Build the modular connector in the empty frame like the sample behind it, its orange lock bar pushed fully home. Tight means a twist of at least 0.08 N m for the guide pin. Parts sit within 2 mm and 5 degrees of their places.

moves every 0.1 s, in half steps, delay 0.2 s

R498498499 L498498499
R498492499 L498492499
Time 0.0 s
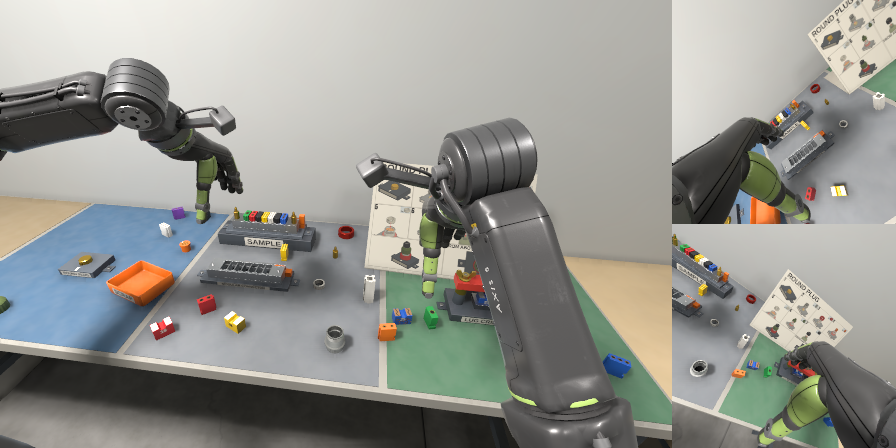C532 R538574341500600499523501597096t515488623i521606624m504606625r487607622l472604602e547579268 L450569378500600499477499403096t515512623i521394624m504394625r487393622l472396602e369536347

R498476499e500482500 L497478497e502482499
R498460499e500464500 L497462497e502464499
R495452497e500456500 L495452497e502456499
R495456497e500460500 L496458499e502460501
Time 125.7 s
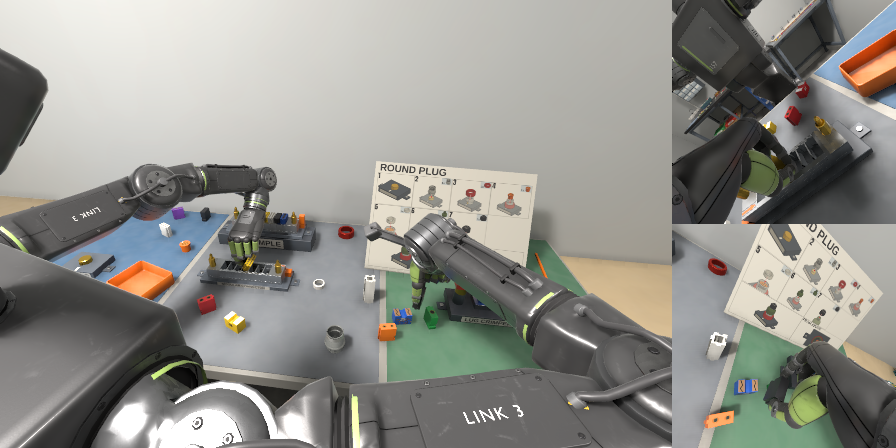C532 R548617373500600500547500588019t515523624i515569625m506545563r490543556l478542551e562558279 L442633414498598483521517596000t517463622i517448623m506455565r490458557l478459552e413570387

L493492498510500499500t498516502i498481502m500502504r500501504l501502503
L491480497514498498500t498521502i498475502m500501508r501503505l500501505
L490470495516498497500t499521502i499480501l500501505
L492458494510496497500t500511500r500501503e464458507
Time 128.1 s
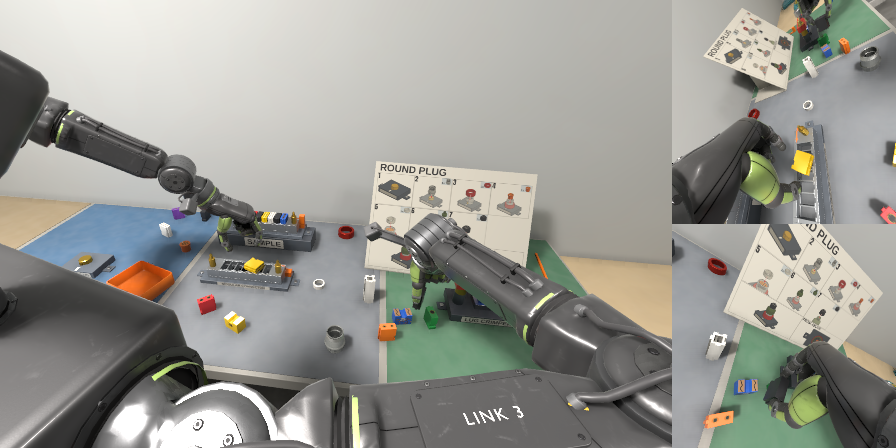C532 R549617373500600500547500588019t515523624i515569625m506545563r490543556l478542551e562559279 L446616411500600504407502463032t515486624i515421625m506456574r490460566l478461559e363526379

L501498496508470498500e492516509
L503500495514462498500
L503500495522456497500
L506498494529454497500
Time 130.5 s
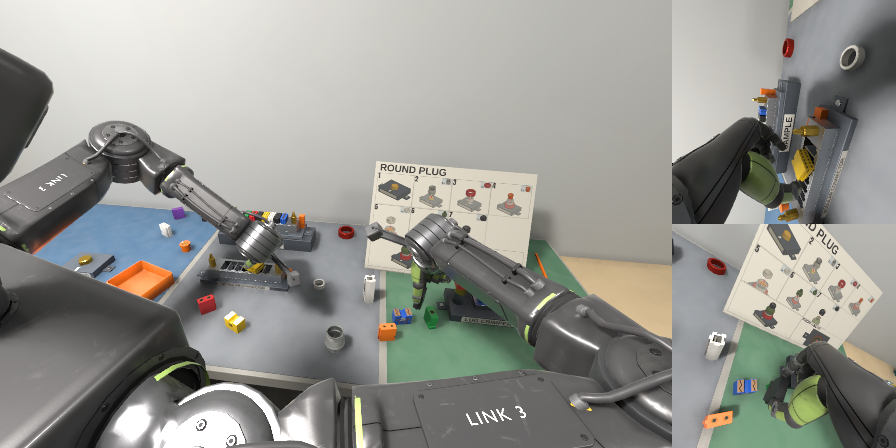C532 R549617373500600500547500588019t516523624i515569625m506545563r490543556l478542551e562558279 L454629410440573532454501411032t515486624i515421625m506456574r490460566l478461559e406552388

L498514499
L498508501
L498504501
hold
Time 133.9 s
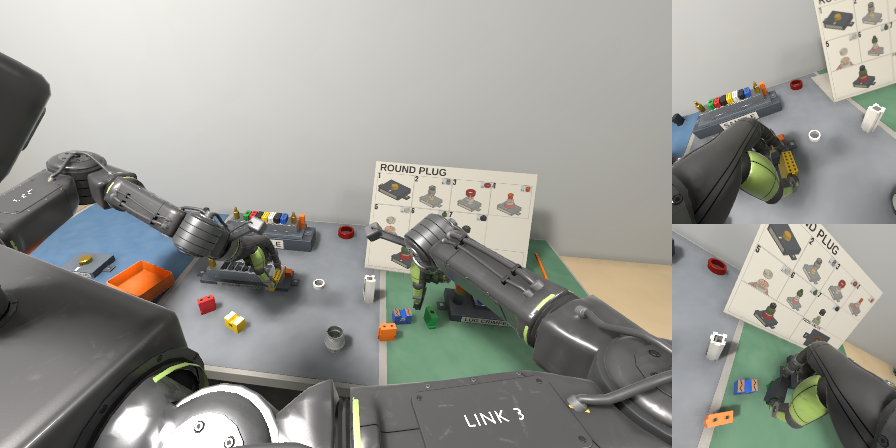C532 R549617373500600500547500588019t514523624i516569625m506545563r490543556l478542551e562559279 L471624388549587497493501400019t515477624i515430625m507455563r490457556l478458550e376571394

L519546481501490462500e499590484
L510538486500494473500e490582480
L502524493499496484500e488558483
L499510498
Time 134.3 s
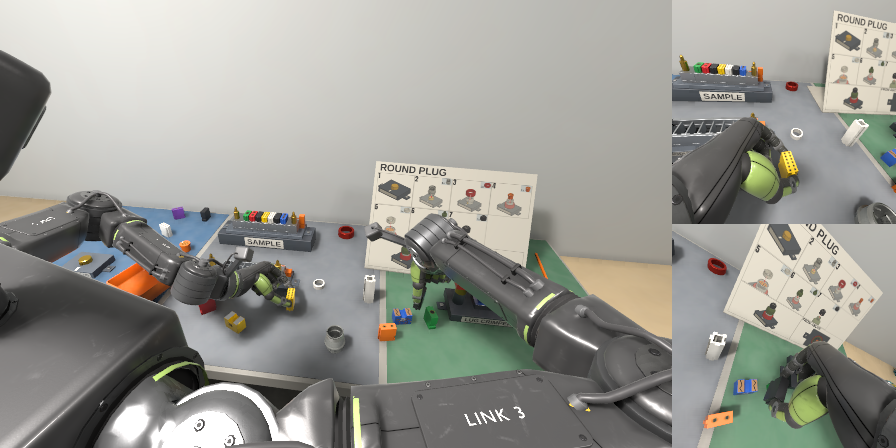C532 R549617373500600500547500588020t515523624i516569625m506545563r490543556l478542551e562559279 L477635383573568501502500400019t515477624i515430625m507455563r490457556l478458550e375590391

L498500501
hold
hold
L498502499
L498508499e498518492
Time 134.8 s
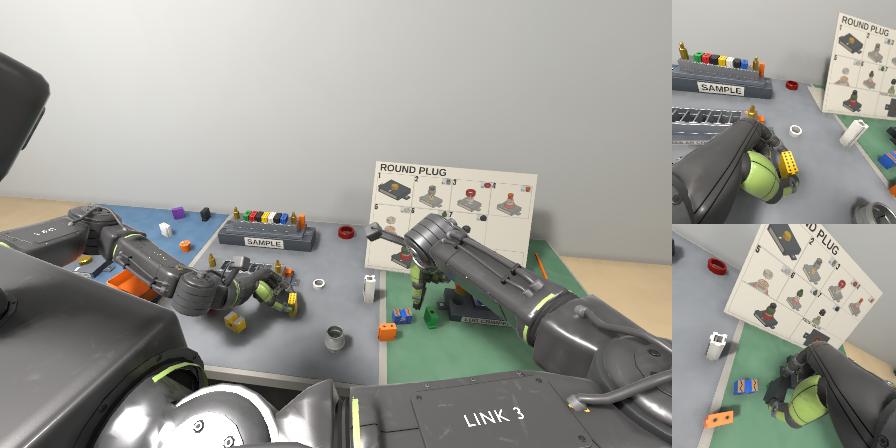C532 R549617373500600500547500588020t515523624i516569625m506545563r490543556l478542551e562559279 L477636383574567502502500400019t515477624i515430625m507455563r490457556l478458550e375593390

L498508499e495526489
L498506501e495520491
L498502501502498499500e498514494
Le499506498
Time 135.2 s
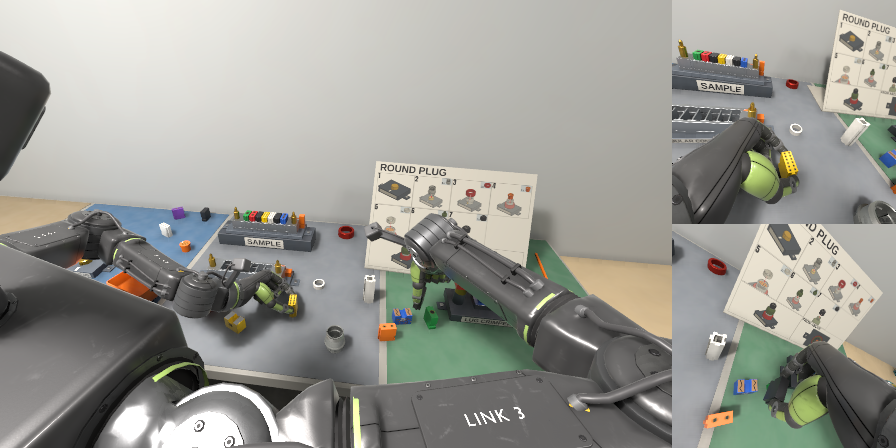C532 R549617373500600500547500588020t515523624i516569625m506545563r490543556l478542551e562559279 L477638383574568502502500400019t515477624i515430625m507455563r490457556l478458550e373597388

L498498499
hold
Lt500491498i501509498
L498500499t500497500i500503500
Lt500501500i500499500
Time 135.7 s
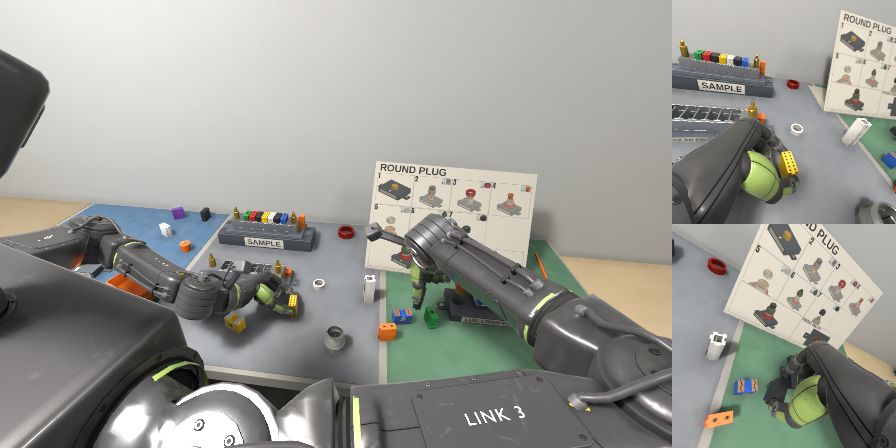C532 R549617373500600500547500588020t515523624i516569625m506545563r490543556l478542551e562558279 L477638384574568503503501400019t515477624i515430625m507455563r490457556l478458550e374598388

Lt500503500i500497500
L498500499499500502500t500505500i500495500
L500498500500500513500t500509500i500490500m500501505r500502504l500502504
L502494501499502525500t500507500i500493500m500500506l500501503
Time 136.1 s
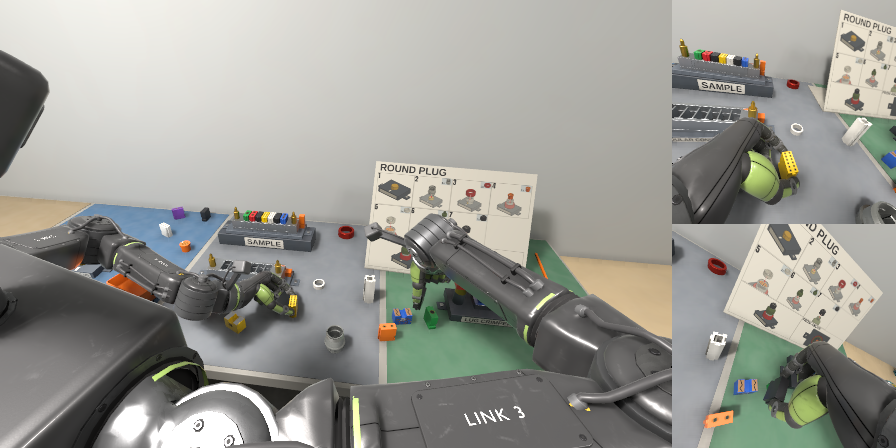C532 R549617373500600500547500588020t515523624i516569625m506545563r490543556l478542551e562558279 L477639383572569503503500400026t515481625i515426626m507455563r490457556l478458551e374598388

L504490501500502542500t500504500m500500506r500502507l501502506e556454518
L506490500500500554500m500500506r500500504l501501503e579444518
L509490501499500559500r500500503l500500502e588448508
L508490500498500561500m500501504r500500502l500500502e590448501
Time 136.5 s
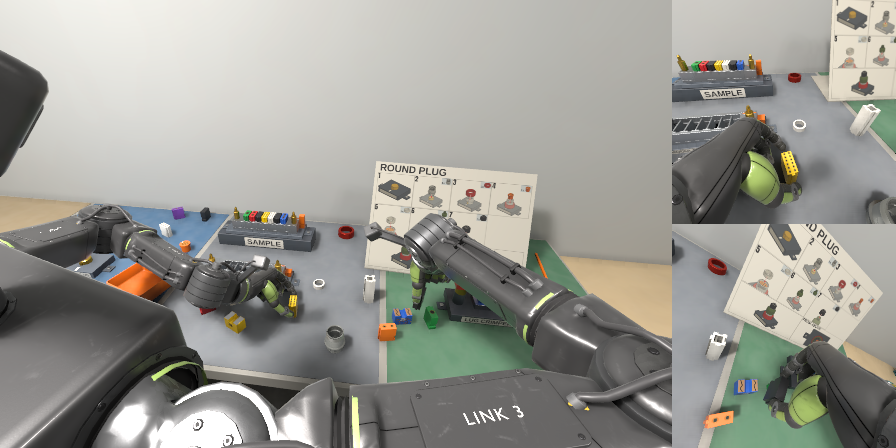C532 R549617373500600500547500588020t515523624i516569625m506545563r490543556l478542551e562558279 L478638384545589502502501400034t515487625i515420626m507456571r490459562l479461556e385590391

L506492498498502555500r500500502
L506494498500502546500r500500502
L504496499500500535500r500500502l500500502
L502496499501500525500
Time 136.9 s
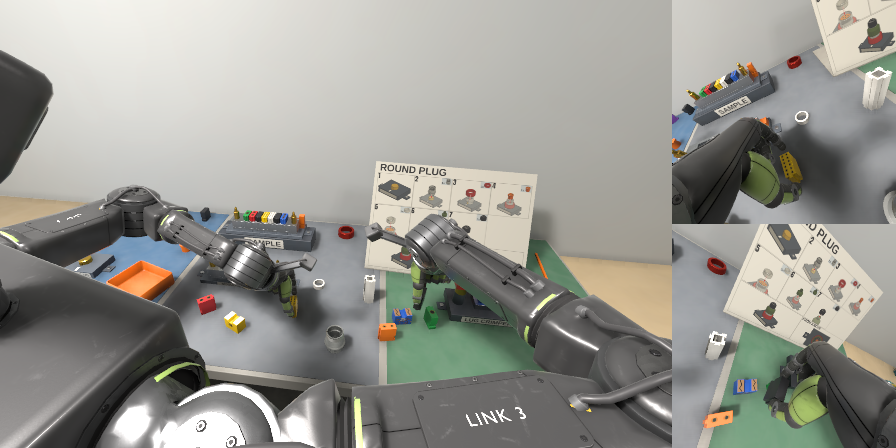C532 R549617373500600500547500588020t515523624i516569625m506545563r490543556l478542551e562559279 L478637384508600500501500400033t515487625i515420626m507456574r490459565l478461558e403581390

L500498500500500513500r500501501l501500501
hold
hold
Lt500495500i500505500
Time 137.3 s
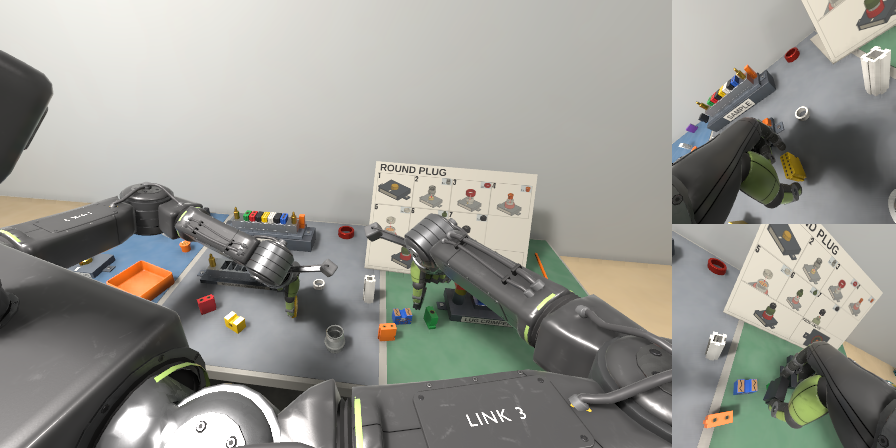C532 R549617373500600500547500588020t515523624i516569625m506545563r490543556l478542551e562559279 L478637384500600500501500400033t515487625i515420626m507456574r490460566l479461559e408579388

hold
Lt500495500i500505500
Rt503511498i501489497 Lt500495500i500506500
hold
Lt500496500i500506500
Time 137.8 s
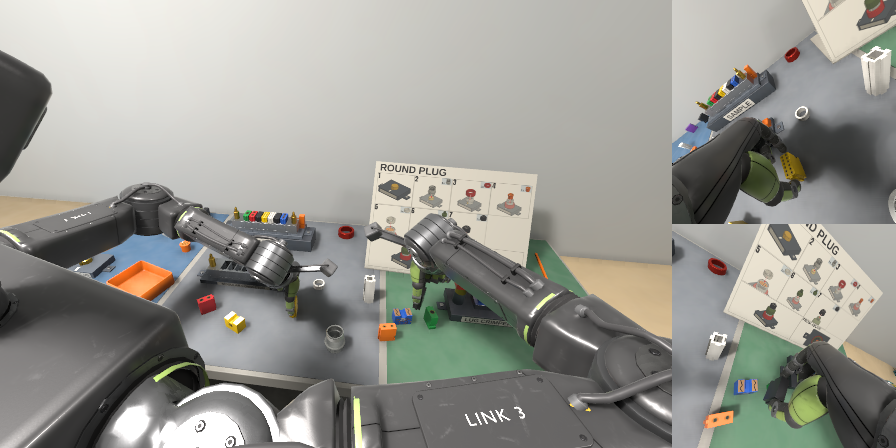C532 R549617373500600500547500588020t516523624i515569625m506545563r490543556l478542551e562559279 L478637384500600500501500400025t515481625i515426626m507456574r490460566l479461559e408579388

Rt500512498 Lt500495500i500506500
Lt500499500i500501500
Lt501495499i501505499
Lt501491498i501509498m500500497r500500497l500500498
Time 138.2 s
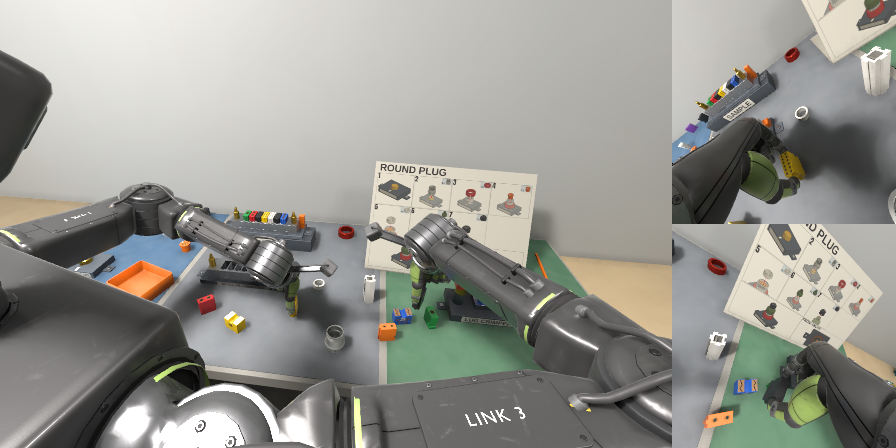C532 R549617373500600500547500588020t517522624i515569625m506545563r490543556l478542551e562559279 L478637384500600500501500400020t515479625i515430626m507456574r490460566l479461559e408579388

Lt501488497i501512497
L498496499m500500497r500500497l501500497
L496490499t501488498i502513497m500500497r500500497
L492472502m500500497r500500497l501500498
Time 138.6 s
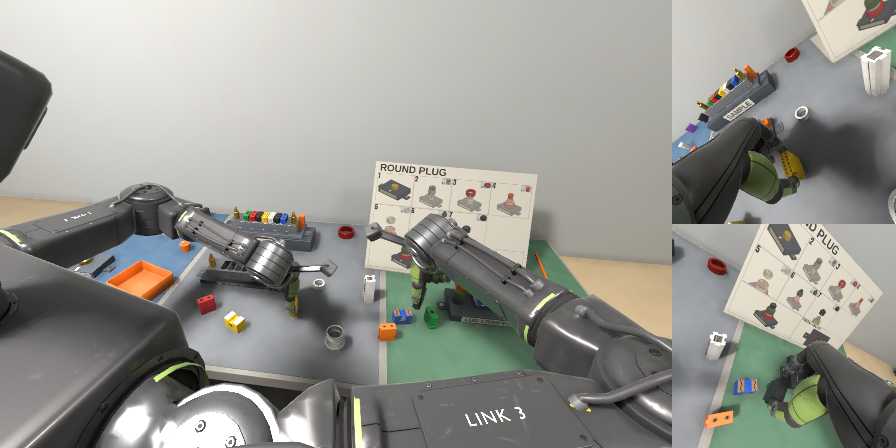C532 R549617373500600500547500588020t517523625i515569625m506545563r490543556l478542551e562559279 L478637384500600500501500400019t515478624i515431625m507456571r490460563l479461557e408579388

L486452509500502500500m500500497r500500497l500500498
L469432522500504500500m500500497r500500497l500500498
L453422538500506500500e444432521
Rt499512498 L432430552500508500500m500500497r500499497l500499498e418420519
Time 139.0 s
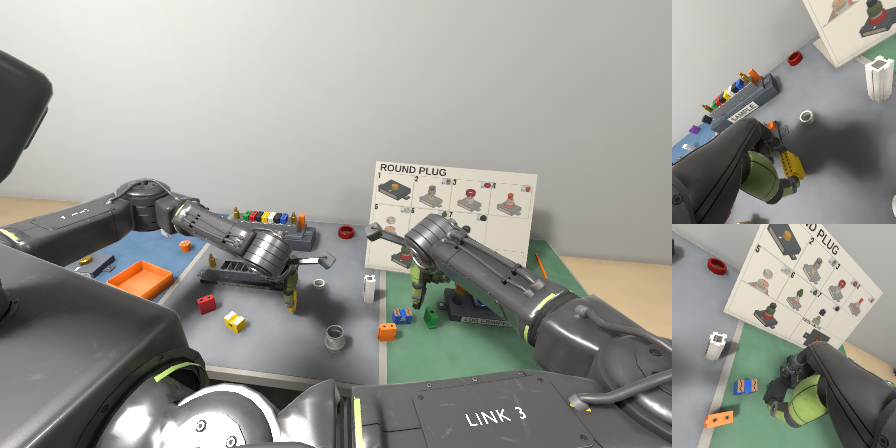C532 R549617373500600500547500588020t517523625i515569625m506545563r490543556l478542551e562559279 L475628387500600500500500400019t515478625i516431626m507456567r490460560l479460554e404575390

Re501498502 L419446565500510500500e397446513
L412468569500510500500m500500497l500499498
L415482572500508500500
L425506563501508502500m500499498r499499499l500499499
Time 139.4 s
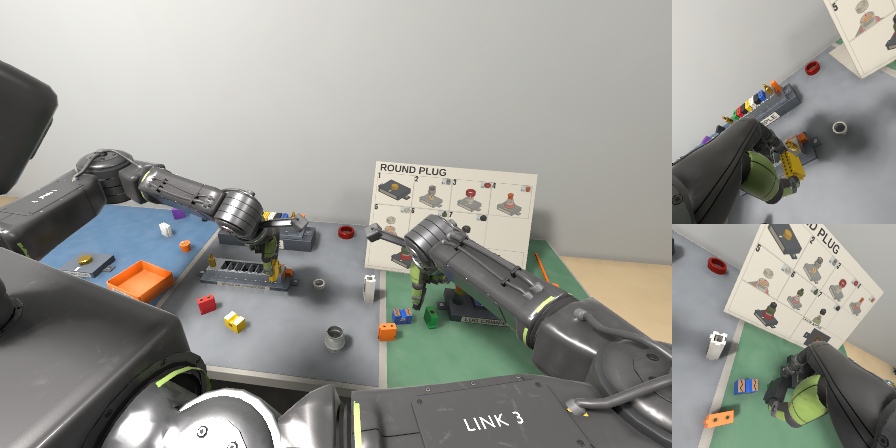C532 R549617373500600500547500588020t515523625i515569625m506545563r490543556l478542551e562558279 L462616398501600500494500400019t515478625i516431626m507456565r491459557l479460552e382563394

L442514549
L459520531500504500500
L473520521r500498499
L484512509
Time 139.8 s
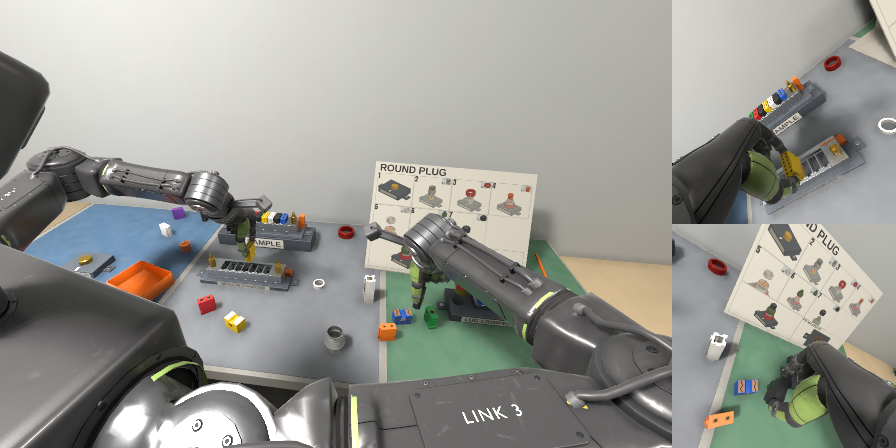C532 R548617373500600500547500588020t515523625i515569625m506545563r490543556l478542551e562558279 L447618411500600500489500401019t515478625i516431626m507455562r490459556l478459551e366565392

hold
hold
L499498498
hold
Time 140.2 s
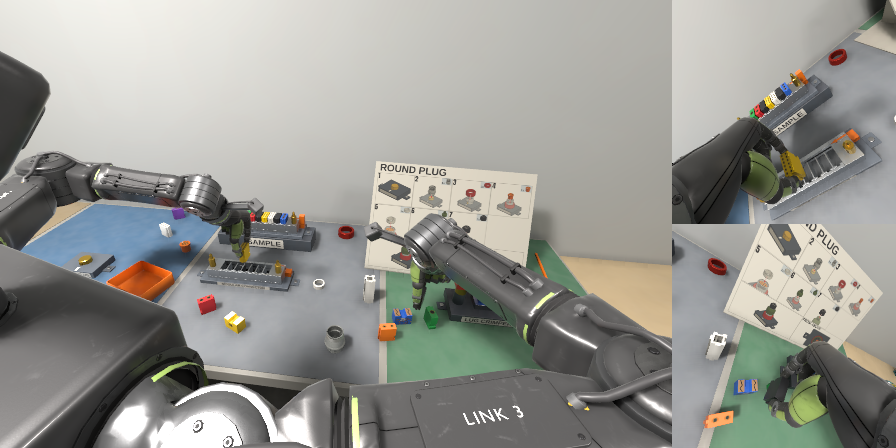C532 R549617373500600500547500588020t515523625i515569625m506545563r490543556l478542551e562558279 L444620413500600500488500401019t515478625i516431626m507455562r490457556l478458551e364566392

hold
L498510499502500499500
L497520497
L497524497
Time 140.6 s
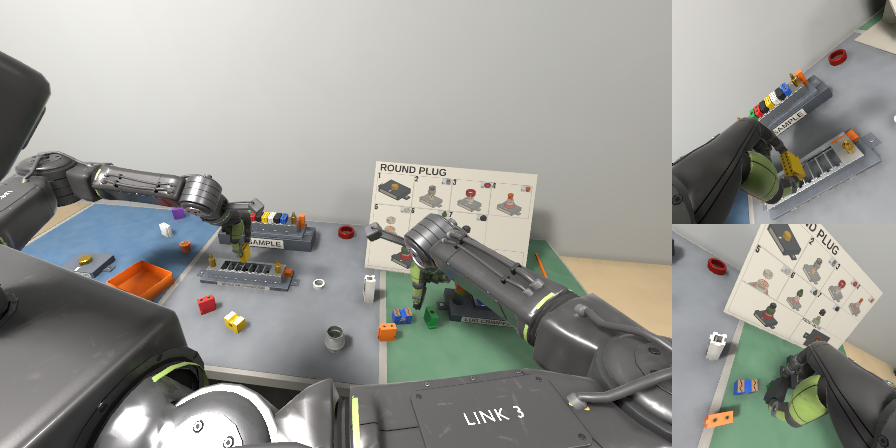C532 R549617373500600500547500588020t515523625i515569625m506545563r490543556l478542551e562558279 L445620413500600500488500401019t515478625i516431626m507455562r490457556l478458551e364567392

L498522499
L498518499
L498514499
L498512499
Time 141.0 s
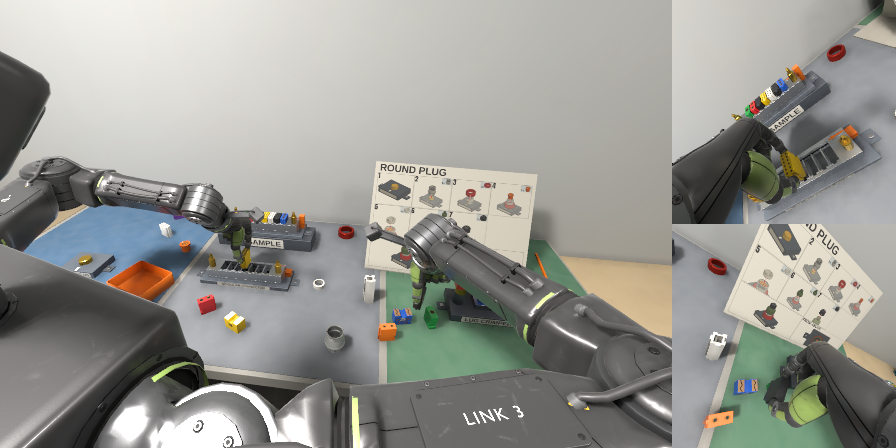C532 R549617373500600500547500588020t515523625i515569625m506545563r490543556l478542551e562558279 L444626413500600501488501401019t515478625i516431626m507455562r490457556l478458551e364570392

L498512499
L498514499
L498516499
L498514499
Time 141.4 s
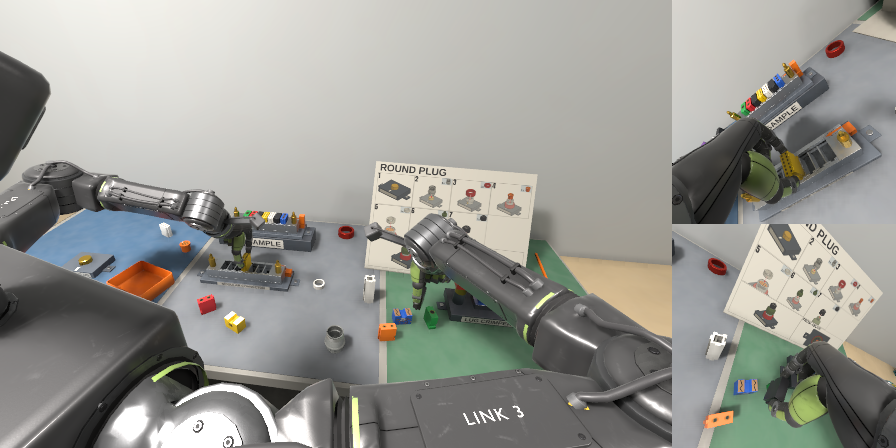C532 R549617373500600500547500588020t515523625i515569625m506545563r490543556l478542551e562558279 L444630413500600501488501401019t515478625i516431626m507455562r490457556l478458551e364572392

L498512499
hold
hold
L498498499
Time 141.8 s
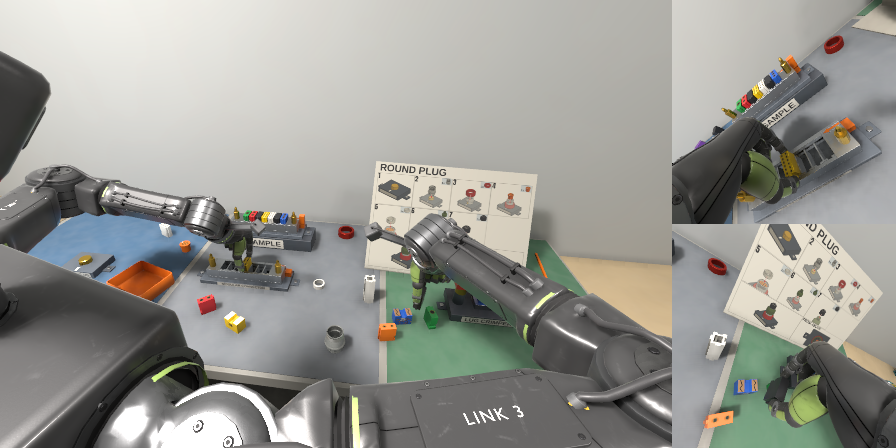C532 R549617373500600500547500588020t515523625i515569625m506545563r490543556l478542551e562558279 L444633413500600501488501401019t515478625i516431626m507455562r490457556l478458551e364573392

hold
L498498499500498500500
hold
hold
R482480503 Lt501490498i501509498
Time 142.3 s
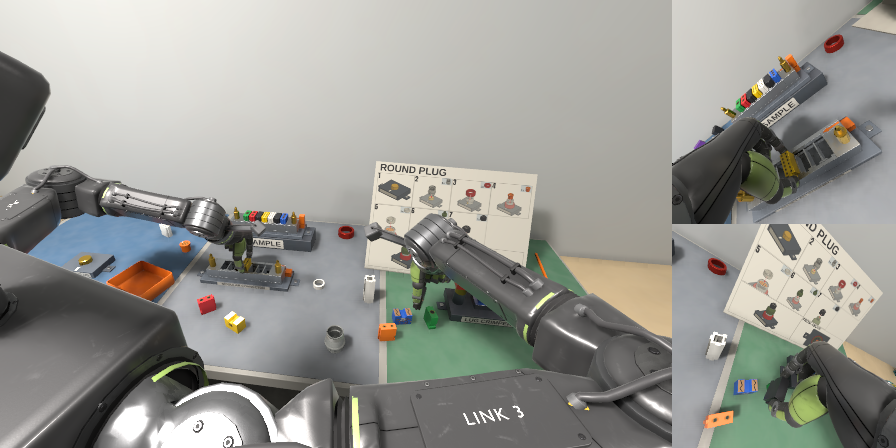C532 R549617373500600500547500588020t515523625i515569625m506545563r490543556l478542551e562558279 L444633413500600501489501401019t515478625i516431626m507455562r490457556l478458551e365573392

R461464510500498500500 L498496499t500497499i500503499
R436454518500494500500 Lt500501500i500499500
R417454521500492500500 Lt500503500i500497500
R399460527500490500500 L498496499t500505500i500495500
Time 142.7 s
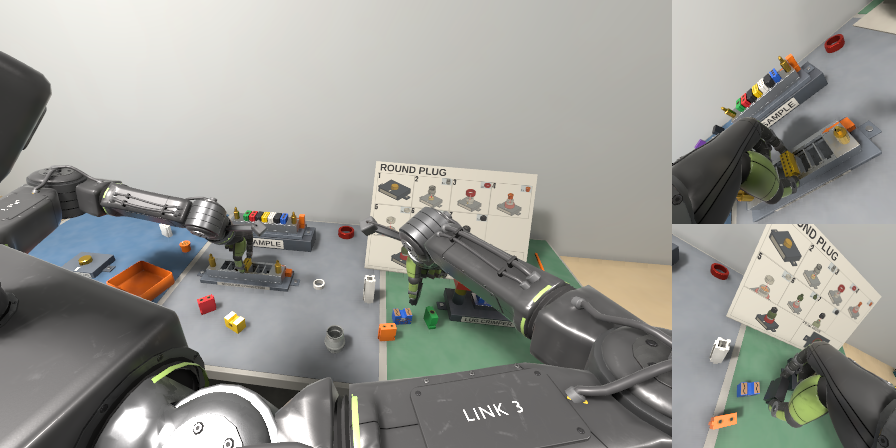C532 R543612375500600500546500589020t515523625i515569625m506545563r490543556l478542551e561556283 L444632413500600501489501401020t515478624i515430625m507455562r490457556l478458551e365573392

R389470532500488500500e475466577 L498490501t500509500i500490500m500501505r500502504l500501501
R385480535500488500500e468464585 L493474504t500505500i500493500m500501506r500501504l501502505
R385486540500486500500e461472590 L483456514501500502500m499499507r500502507l500501504
R385494542500486500500e455482591 L462448533501500504500m499500506l500501503
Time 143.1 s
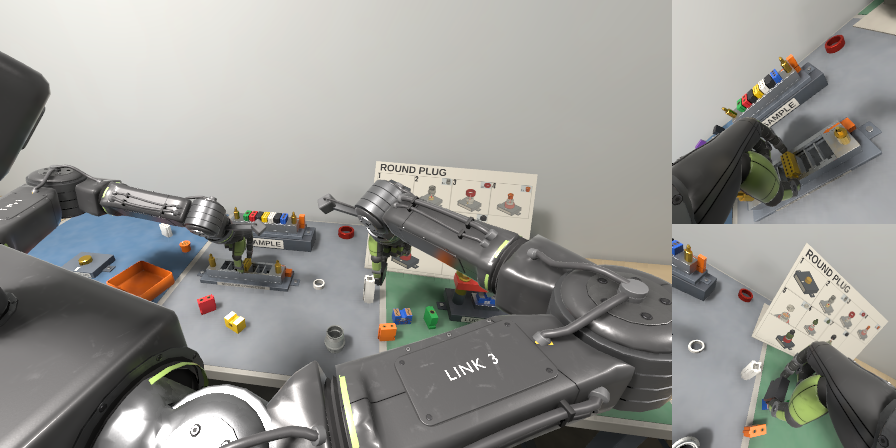C532 R518605382500600500537500593020t515523625i515569625m506545563r490543556l478542551e556549299 L444630413500600501489501401032t515486625i515421626m507456566r490459559l478460553e364572392

R388500545500486500500e448486589 L439450554502500508500m500500505r500500504l500500502
R389504547501486502500e441492587 L424458574501500510500m500501504r500500502
R391508548501486502500e436498585 L417470584500500513500r500500502l500500502
R393514552502486501500e431506582 L419482592502500512500
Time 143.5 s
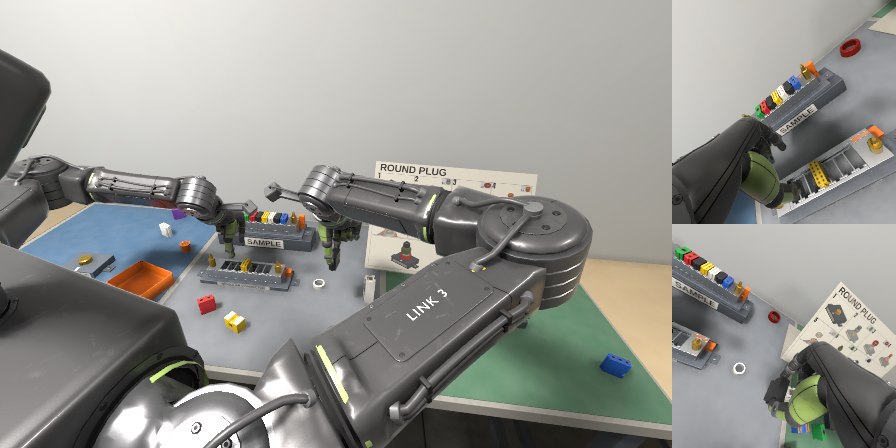C532 R497604392500600499528501596020t515523625i515569625m506545563r490543556l478542551e544545319 L434621423496600502489501401032t515486624i515421626m506456573r490459564l478460556e355566389

R397520553502488499500t501512497i501490498e425512577 L425490596502500512500r500500502l500500502
R403528551500490500500e422520572 L432498598502498514500
R410532547501490502500e423526563 L435500602502498514500l501500501
R426534538502492501500e434528550 L440504604502500514500
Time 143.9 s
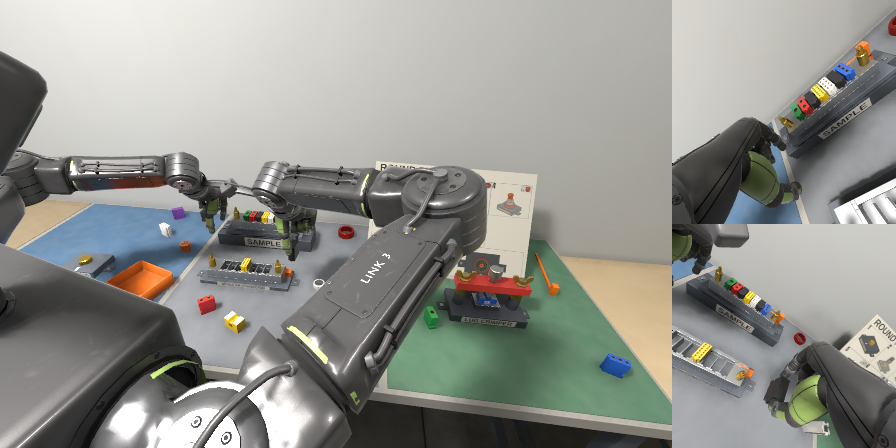C532 R474608404500600499519501598019t515523624i515569625m506545563r490543556l478542551e528547336 L416618444486599501489500401032t515486624i515421626m506457574r490459566l478460558e349564387

R444536528502494501500e447530537 L444508605504500513500
R460532519502496501500e463524524 L450512603504500513500l500501501
R476526511 L453518598504500511500
R490514503500498500500 L461520585503500510500
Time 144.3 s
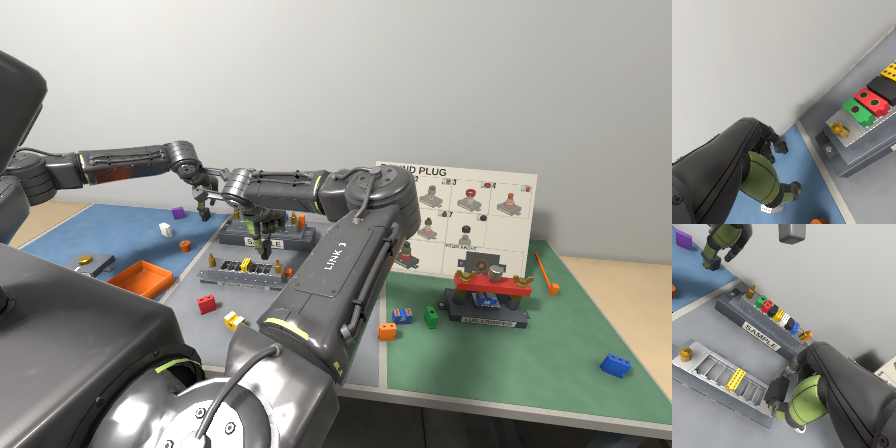C532 R457617413500600499513501599019t515523624i515570625m506545563r490543556l478542551e516553344 L400620470475597502489500401032t515486624i515421626m506457574r490459566l479461559e356566390

L469524570
L477522549503500503500
L484520530503500503500
L493510512
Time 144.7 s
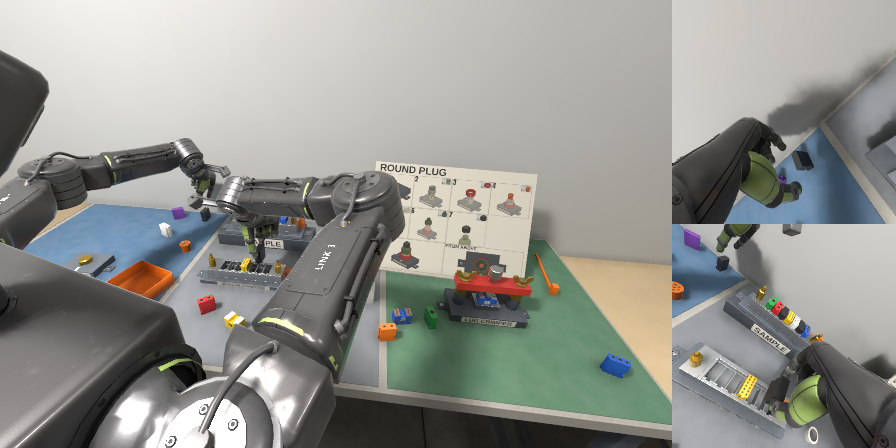C532 R456620413500600499512501599019t515523624i515570625m506545563r490543556l478542551e514554345 L392625486471596503490500401032t515486624i515421626m506457574r490459566l478461560e368570393

hold
L503498495
hold
hold
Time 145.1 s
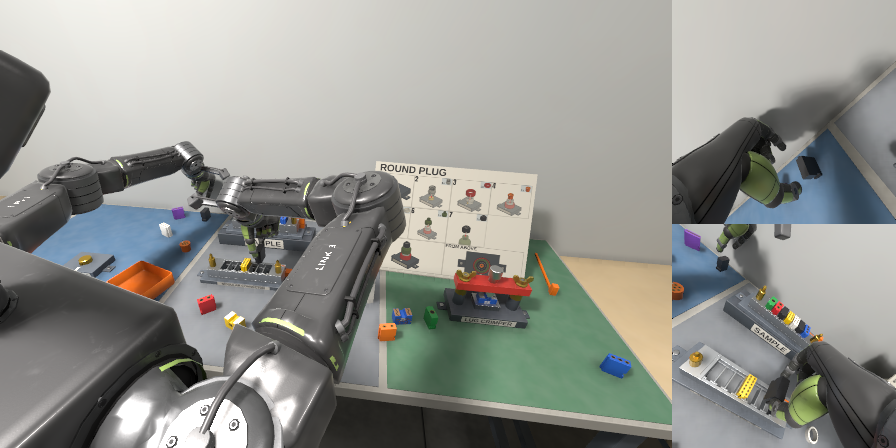C532 R456619413500600499512501599019t515523624i515570625m506545563r490543556l478542551e514554345 L391627488470595504490500401032t515486624i515421626m506457574r490459566l478461560e370571393

hold
R501496496 L503496495
R501496491 L505496494
R501494489 L506494494
R502496493
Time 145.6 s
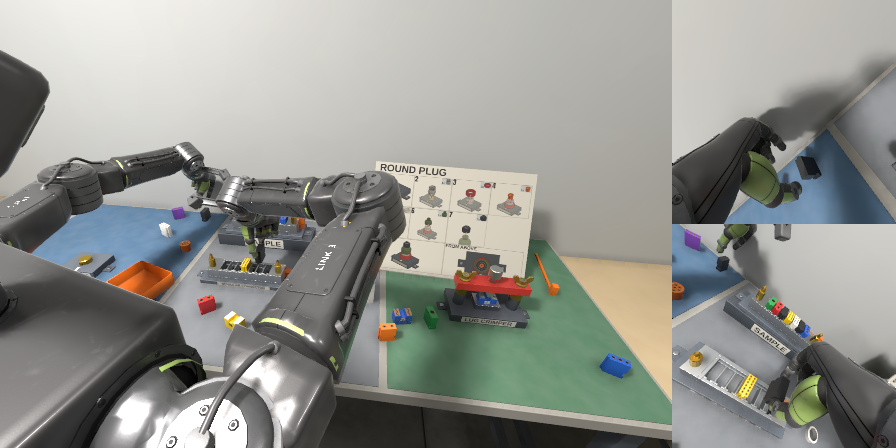C532 R456619413500600499512501599019t515523624i515570625m506545563r490543556l478542551e515554345 L391627488470595504490500401032t515486624i515421626m506457574r490459566l478461560e370571393

hold
hold
L499498496
R498498494501500498500 L497504497500502500500
R495498491503500495500 L496512499500504500500
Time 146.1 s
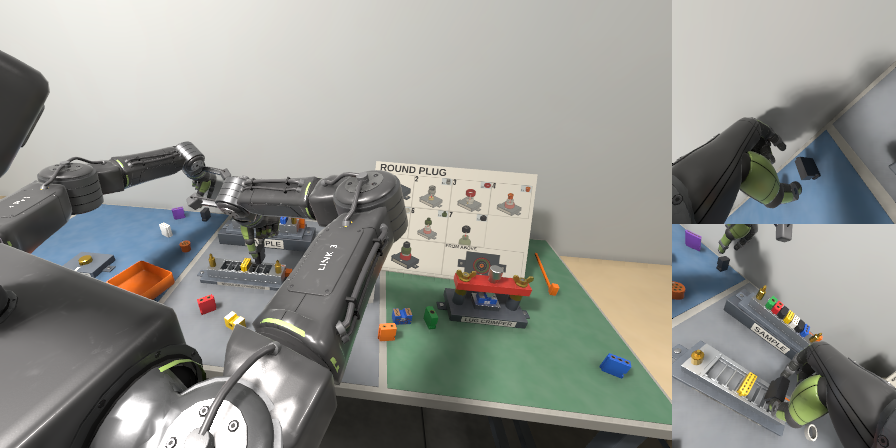C532 R456619412500600499512501599019t515523624i515570625m506545563r490543556l478542551e515554345 L392627488470595504490500401032t515486624i515421626m506457574r490459566l478461560e370571393

R496504493 L494520500501504502500
R499514496 L494524500501504502500
R501520498 L496528499
R501522498 L499528498500502500500
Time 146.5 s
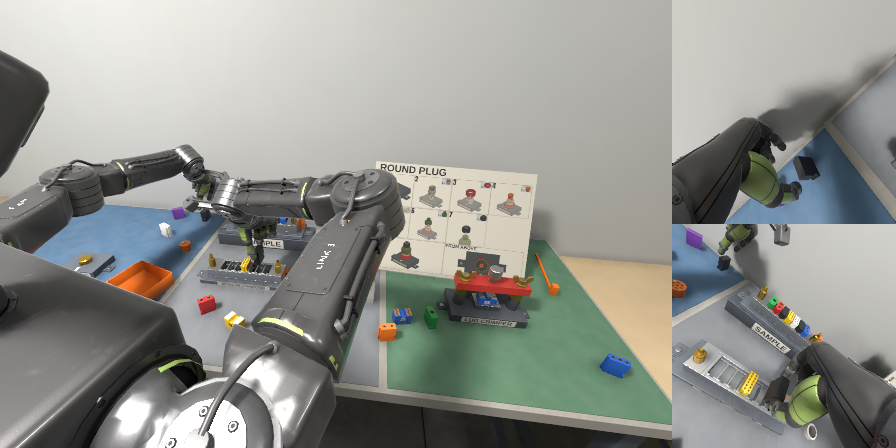C532 R455620412502600500512499599019t515523624i515570625m506545563r490543556l478542551e514554346 L390631489469595504487500401032t515486624i515421626m506457574r490459566l478461560e371574393

R501518498 L501522496
R501514498 L501512496
R501510498 L501504496
R501512496
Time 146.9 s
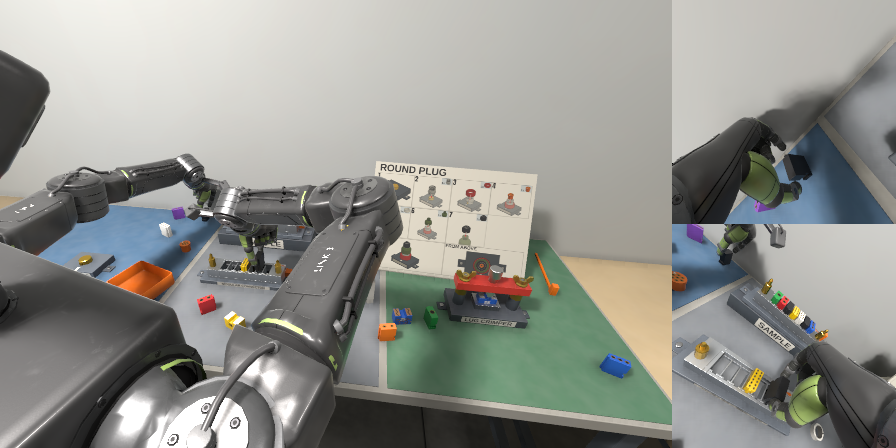C532 R455625412502600500512499599019t515523624i515570625m506545563r490543556l478542551e513557346 L390637489469595504486500401032t515486624i515421626m506457574r490459566l478461560e372577393

R501514496
R501516498
R501514498
R501512498
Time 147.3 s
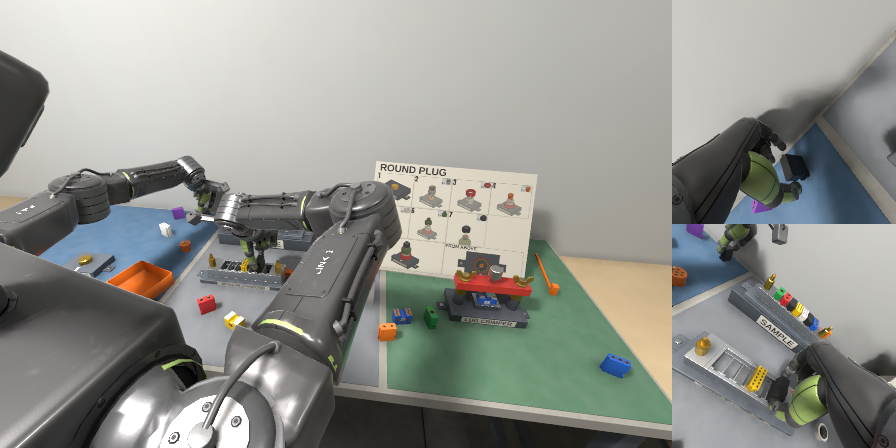C532 R455628412502600500512499599019t515523624i515570625m506545563r490543556l478542551e513559347 L390637489469595504486500401032t515486624i515421626m506457574r490459566l478461560e373577393

R501506498
R501502496
hold
hold
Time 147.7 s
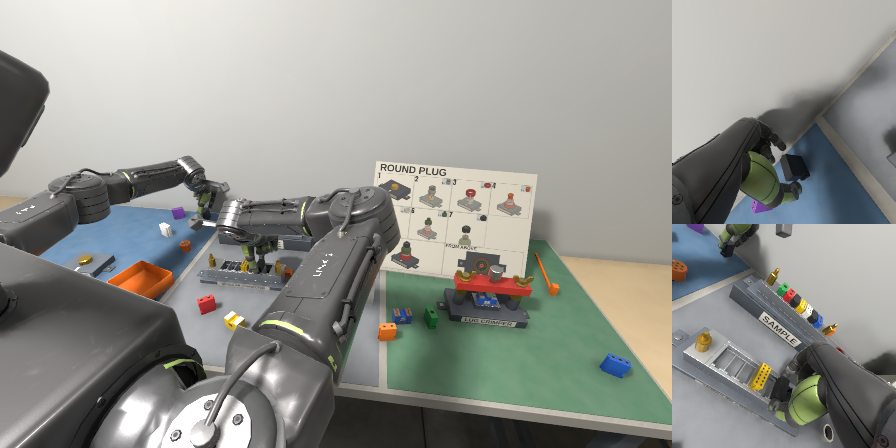C532 R455631412502600500512499599019t515523624i515570625m506545563r490543556l478542551e513560347 L390637489469595504486500401032t515486624i515421626m506457574r490459566l478461560e373577393

R501498498
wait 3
L500496494
hold
hold
